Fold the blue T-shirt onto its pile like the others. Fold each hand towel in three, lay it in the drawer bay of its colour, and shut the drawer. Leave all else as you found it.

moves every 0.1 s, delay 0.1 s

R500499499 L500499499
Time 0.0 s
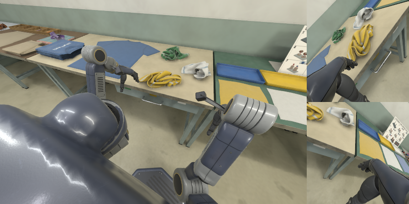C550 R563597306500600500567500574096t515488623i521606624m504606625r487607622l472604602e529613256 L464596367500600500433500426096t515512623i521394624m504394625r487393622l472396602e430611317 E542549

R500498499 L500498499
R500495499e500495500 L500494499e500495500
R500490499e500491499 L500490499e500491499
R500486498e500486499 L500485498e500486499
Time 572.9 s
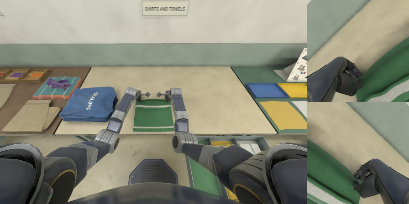C555 R528677380500600493494507600004t515541621i521559625m504561624r487558622l472560609e533622281 L468677381499600494495494400004t516460622i521442624m504441624r488444622l472442609e445624283 E500554

R500503497 Lt501489496i499509497m501505498r500502500
Rl500499500 Li499509497l500502500
Ri500490497r500499500
Rm501496499 Lm500505499
Rt502510497 Lr500501500
Rr500499500l500499500 Lt501488496
Li500510497m500505498
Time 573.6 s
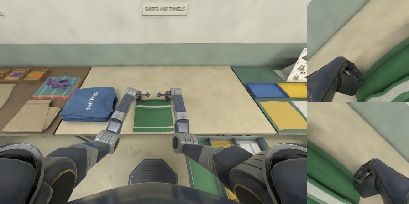C555 R528677380500600493494507600004t516541622i521559625m505561625r487555622l472557609e533623280 L468677381499600494495494400003t516460622i521442625m504442625r487447622l472445609e445624282 E500554

Ri499489497m500495498r500499500 Lr500501499l500501500
R500498497500500500500 L499498496t501487495r500502499
R500492495501500500500t501511496r500499500l500499500 L499491495500500499500i499510496m500506498
R500483493502500500500i499489496m500495498r500498500 L499482493502501499500r500501500
R499474492503500500500 L499474490503501499500
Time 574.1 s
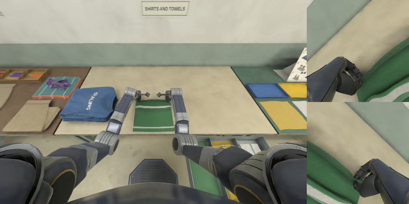C555 R528674378500600494494506600003t515541622i521558626m504560625r487554622l472556609e533623278 L468674379500600494495494400002t516460623i521443625m504444625r487448621l472446609e444624281 E500554

R500471488503499500500 L499471486i499510497l500501500
R501473483502499500500 L500473484502500500500
R502475481502500500500 L500475483502500500500
R501478480502500500500l501499500 L500477481502500500500t501486495i500511496r500501500
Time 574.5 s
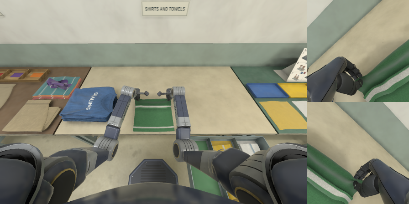C555 R528662373500600498494502600003t515541622i521558626m504560625r487553622l472556609e533626273 L468662374500600498495498400001t516460623i521443626m504444625r487448621l472447609e444627276 E500554

R500479478502500501500m500495498 L500479479502500500500m500505498
R500479477502500501500 L500480477502500500500
R500479476502500500500 L500480476502500500500r500501500l501501500
R500480476502500500500t502512495 L500480476502500500500t501486495
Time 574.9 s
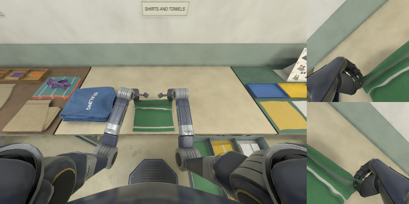C555 R528653364500600502494498600003t515541622i521558626m504559625r487553622l473555609e536629265 L468653364500600502495502400001t516460623i522444626m503444625r487449621l472447609e443630269 E500554

R500481476502500500500 L499481476502500500500
R500483475502500500500 L499482476502500500500
R500486478502500500500 L500485479502500500500i498512496
R501490484 L501490483
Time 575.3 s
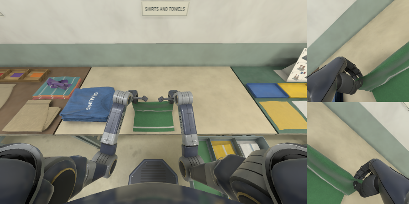C555 R528645354500600506494494600003t515541622i521558626m504559625r487553622l473555609e539632258 L467645354500600506495506400001t516459623i522443626m503444625r487450621l473448609e443632261 E500554

R500494491 L501495490m501506498
R500498497 Lt502485494r500501500l500501500
hold
hold
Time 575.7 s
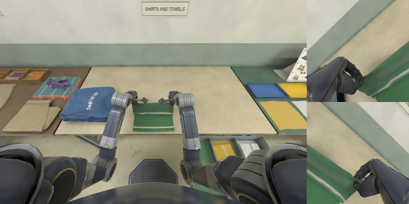C555 R528643351500600507494493600003t515541622i521558626m504559625r487553622l473555609e541632255 L468643351500600506495506400001t515460623i520444626m504445625r487451621l473448609e443633258 E500554

hold
Li500512495
hold
hold
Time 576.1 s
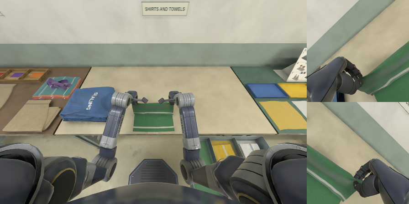C555 R528643351500600506494494600003t515541622i521558626m504559625r487553622l473555609e541632255 L468643351500600506495506400001t516460623i521444626m504445626r487451621l473449609e443633258 E500554

hold
hold
hold
hold
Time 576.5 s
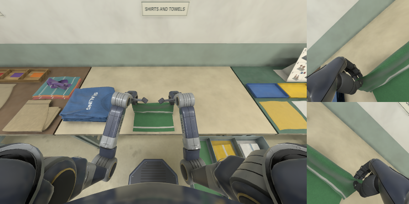C555 R528643351500600506494494600003t515541622i521558626m504559625r487553622l473555609e541632255 L468643351500600506495506400000t516460623i522444626m504445626r487451621l473449609e443633258 E500554

hold
hold
hold
hold
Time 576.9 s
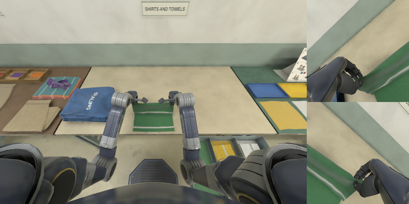C555 R528643351500600506494494600003t515541622i521558626m504559625r487553622l473555609e541632255 L468643351500600506495506400000t516460623i522444626m504445626r487451621l473449609e443633258 E500554

hold
hold
hold
hold
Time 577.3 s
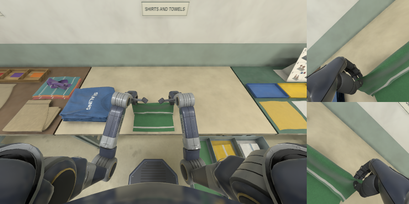C555 R528643351500600506494494600003t515541622i521558626m504559625r487553622l473555609e541632255 L468643351500600506495506400000t516460623i522444626m504445626r487451621l473449609e443633258 E500554

hold
hold
hold
hold
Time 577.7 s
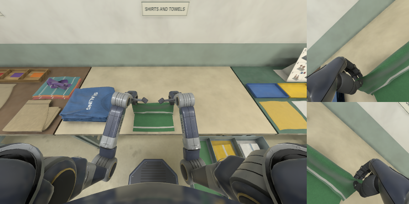C555 R528643351500600506494494600003t515541622i521558626m504559625r487553622l473555609e541632255 L468643351500600506495506400000t516460623i522444626m504445626r487451621l473449609e443633258 E500554

hold
hold
hold
hold
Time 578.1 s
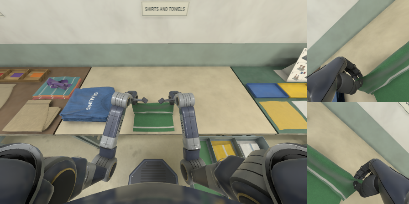C555 R528643351500600506494494600003t515541622i521558626m504559625r487553622l473555609e541632255 L468643351500600506495506400000t516460623i522444626m504445626r487451621l473449609e443633258 E500554

hold
hold
hold
hold
Le495501502
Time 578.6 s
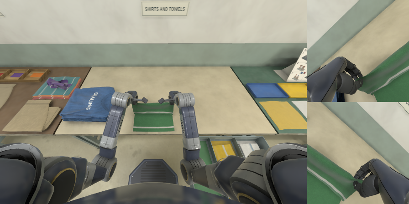C555 R528643351500600506494494600003t515541622i521558626m504559625r487553622l473555609e541632255 L468643351500600506495506400000t516460623i522444626m504445626r487451621l473449609e443633258 E500554

hold
R500501500501500500500 L500501500501500500500e494500502
R500504504502500500500 L502505503502500500500
R500508501503500500500 L502508500504500500500
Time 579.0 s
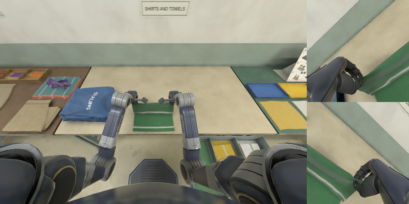C555 R528643351500600507494493600003t515541622i521558626m504559625r487553622l473555609e541632255 L468643351500600507495507400000t516460623i522444626m504445626r487451621l473449609e441632259 E500554

R500509490506500501500 L502509489507500500500
R500508479509500501500 L500509479509500500500
R500508473510500501500 L500509474509500500500
R500509473509500500500 L500510473509500500500
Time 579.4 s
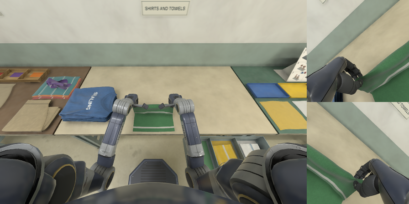C555 R528647347499599515494485599003t515541622i521558626m504560625r487553622l473555609e547634245 L468647348500599516495516401000t516460623i522443626m504445626r487451621l473449609e443634247 E500554

R500511475509500500500 L499511475509500500500t501485494
R501513477509500501500 L499513476509500499500
R501514477509500501500 L500514476509500499500
R501515477509501501500e530485471 L501514476509500500500
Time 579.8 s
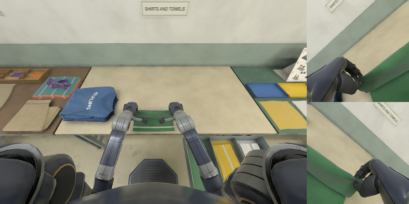C555 R528652338499596529494471595002t515542622i521559626m504560625r487553622l473555609e562631229 L468652338501596529495529404000t516459623i522443626m504445626r487451621l473449609e447631225 E500554

R500516477509501501500 L501514477509500500500
R499517478509500500500 L500516479509500500500e515480465
R500517478508500500500 L499517480509500499500
R501516479508500501500 L499517480509500499500
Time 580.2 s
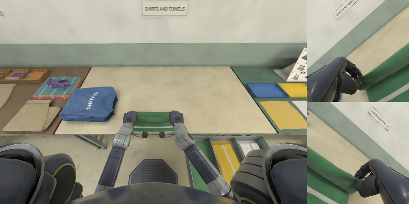C555 R528659328498591542495458590002t515542622i521559626m504560625r487553622l473555609e572624217 L468658329501591542495542409000t516459623i522443626m504445626r487451621l473449609e451623207 E500554

R500517479508500501500 L500517479508500500500
R499518479507500500500 L500518478507500500500
R499519480507500500500 L500519479508500499500
R500518483507500501500 L500518482508500499500
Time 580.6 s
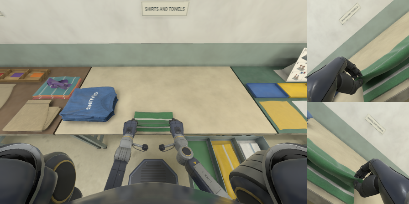C555 R528666320498585552495448585002t515542621i521559626m504560625r487553622l473555609e570619205 L468666320502585553495553415000t516459623i522443626m504444626r487451621l473449609e459614197 E500554

R500514488506500501500 L500514487506500500500
R500508493505500501500 L499510492504500500500
R500503497
hold
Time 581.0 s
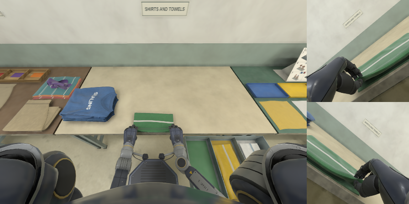C555 R528672314497580560496440580002t515543621i521559626m504560625r487553622l473555609e575617206 L468672314502580561496561421000t516459623i522443626m504444626r487451621l473449609e465611195 E500554

hold
hold
hold
hold
R499500501 L500500500
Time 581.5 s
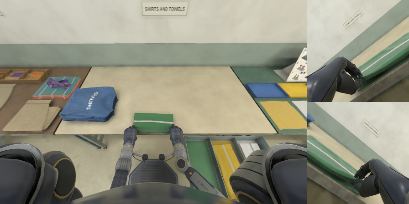C555 R528673314496580560496440580002t515543621i521559626m504560625r487553622l473555609e576617206 L468672314502579561496561421000t516459623i522443626m504444626r487451621l473449609e465611195 E500554

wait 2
L500500500
R500500500
hold
R499501502501499499500 L500501500
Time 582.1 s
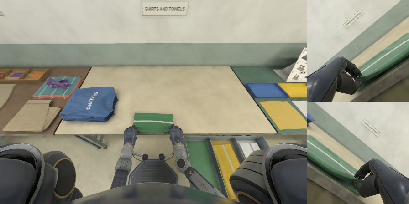C555 R528673314496580560496440580002t515543621i521559626m504560625r487553622l473555609e576617206 L468672314502579561496561421000t516459623i522443626m504444626r487451621l473449609e465611195 E500554

R499501504
R500501505501500500500 L500502500e496502500
R500501505501500500500 L500502500501500499500e495502500
R500500503501500500500 L500501500e497501501
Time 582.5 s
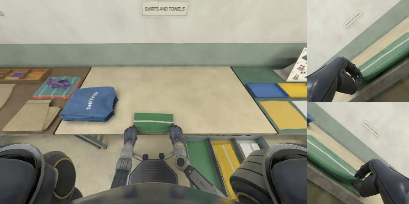C555 R528673316497579561495439579002t515543621i521559626m504560625r487553622l473555609e575618208 L468673314503579561496561421000t516459623i522443626m504444626r487451621l473449609e464611196 E500554

hold
R500500500
hold
Rt501510497
Rt501505498i500493497m500498498r500504500l499504500 Lt501492497i499508497m500502498r500496501l499496501
Rt500491502i500504499m500506500r500508500l498512501 Lt500507500i499495499m500492499r499485501l498486501
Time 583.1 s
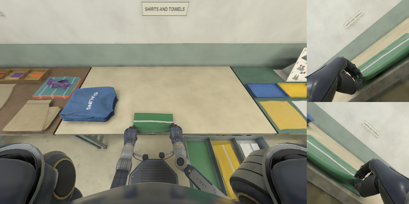C555 R528673317497579562495438578002t515543622i521559626m504560625r487553622l473555609e575619208 L468673314503579561496561421000t516459623i522443626m504444626r487451621l473449609e463612196 E500554

Rt500479503i500513500m500512500r500518500l498517500 Lt499519502i499485500m500488499r499475502l498480501
Rt500477503i500514500m500513500r500514499l500512500 Lt499522502i499484500m500486500r500481500l500485500
Rm500508500r500509499l501509499 Li500488500m500488500r501489499l501492499
Rt500493500r500506500l501506499 Lt500506500i500496499m500494500l502493499
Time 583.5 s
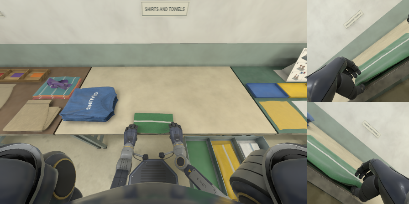C555 R528673317497579562495438578034t515524624i521572626m504573625r487570621l471571610e575619208 L468673314503579561496561421033t515477624i521428626m504430625r487427623l471429610e463612196 E500554

Li500499500
Rt499495500
Rt499494501
hold
Rt499494501
Rt500493501
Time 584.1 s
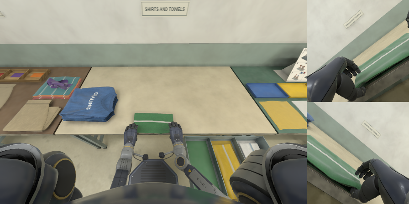C555 R528673317497579562495438578038t515521624i521574625m504574625r487575622l472576609e575619208 L468674314503579561496561421039t515480624i521426626m504426625r487425622l473423609e464612196 E500554

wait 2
Rt499493500
Rt499492500 Le496501499
Le492502499
R500501498t500487500i500505500m500505500r500505500l501505500 Lt500505500i500496500m500495500r500496500l500495500
R500500494501500500500t500477499i500513500m500514500r500513500l501514500 L499499495501500501500t500513500i500487500m500487500r500487500l500487500
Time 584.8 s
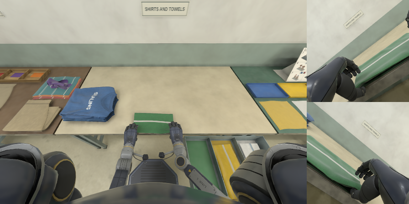C555 R528673317496579562495438578039t515520624i521574625m504574625r487575622l472577609e575619208 L468673314503579561496561421040t515481624i521426626m504426625r487425622l473423609e462612196 E500554

R500500490502500500500t500466497i500521500m500520500r500521500l501516498 L500497489502500500500t500520500i500480500m500480500r500480500l500481497e498494493
R499501484503500500500t500460494i500520500m500521500r500518499l500515496 L500496484504500500500t500521500i500481500m500479500r500480500l500483494e497491490
R500501481505500500500t501475496r500513499l500510496 L499497482505500500500t500515500m500486500r500487499l500491496
R499499481507500500500t500501502i500505500 L499499483507500500500i500494500r500494499l499494497
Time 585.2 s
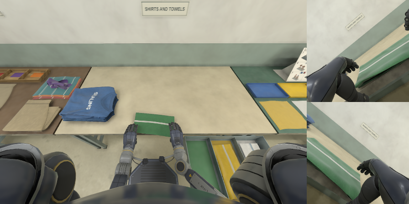C555 R527673311497576565495435576096t515483620i521598626m504598626r487597621l473597606e578617207 L468672309503576565496565424086t515504625i521403626m504403626r487402622l473404606e461609193 E500554

R499501484509501501500t500511504l500503499 L500502486510500500500
R499506489512501501500t500511504 L501506492512500499500
R499510494513500500500t500506502 L501510498513500499500
R500515497513501500500 L502515501513500500500
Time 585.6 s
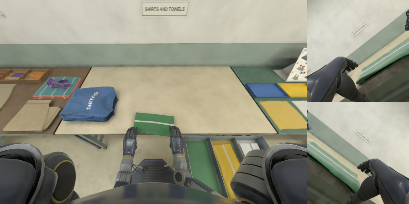C555 R527674306497565576496424565095t515491624i521601626m504601625r487601621l473599605e581617210 L468673305503565576497576435093t515508624i521399626m504399625r487399621l473402605e461608192 E500554

R500518498512501501500 L502518501512500500500
R499516499510500501500 L501516501509500499500
R499511499507500500500e488509509 L500511501506500499500
R500505500 L500506500
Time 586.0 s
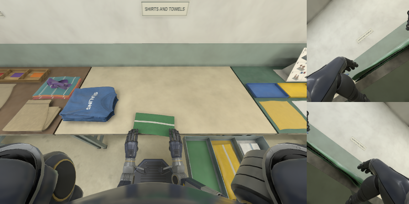C555 R527680305496551586497414551093t515493625i521601626m504601625r487601621l473599605e577623218 L469679305503551586497586449093t515508624i521399626m504399625r487399621l472401605e460616200 E500554

L500502500501500500500
R500500500
hold
hold
R500500501 L500500502
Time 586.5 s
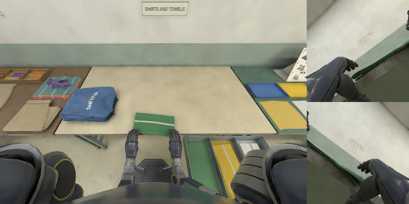C555 R527681305497550587497413550093t515493625i521601626m504601625r487601621l473599605e575624219 L469680305503550587497587450093t515508624i521399626m504399625r487399621l472401605e460618203 E500554

R501500502 L500500504
R501500503 L500500505
L500500506
R500500502 L499500506
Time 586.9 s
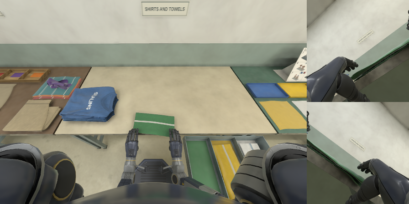C555 R528681306497550587497413550093t515493625i521601626m504601625r487601621l473599605e576624219 L469680307504550587497587450093t515508624i521399626m504399625r487399621l472401605e460619203 E500554

R501500503 L499500505
R501500503501500500500 L500500505
R500500502 L500501505
R500500502 L500501505501501500500
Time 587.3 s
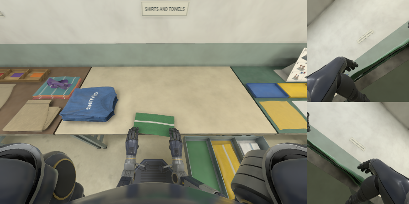C555 R528681307497550587497413549093t515493625i521601626m504601625r487601621l473599605e575624219 L469680309503550587497587450093t515508624i521399626m504399625r487399621l472401605e460620205 E500554

R501500502 L500500505
R501500502 L500500505
R500500502 L500500505
R500501503 L500500505
